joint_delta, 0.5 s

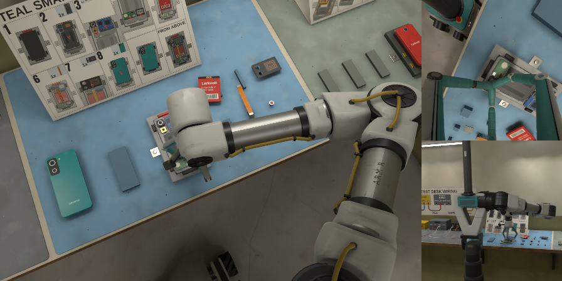R joints 66 55 -84 133 68 -89 78, 428 -176 -2, 0 0 -100, 100 -2 0, 0, tips 0 -3 164, 5 2 164, -4 3 165. Torso joints 359. Base. Camera 115 -80 993, 33 -14 -93, -42 -91 -1

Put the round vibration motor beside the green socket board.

R534623529464571527344514t500489503i507504502m493504502 T501 B500500500
